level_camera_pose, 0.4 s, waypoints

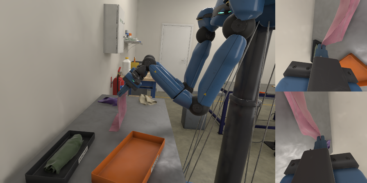R -62 248 1146, -64 77 5, -77 -64 6, 2. L -82 248 913, -65 76 5, 75 65 -6, 2. Base. Camera 469, 1 24 97, 100 -5 0
R484562537436577505423436506002 L479562478435576505575565494002 B500500500

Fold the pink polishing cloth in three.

R496573536436577505423436506000 L490574477436576505576564493005
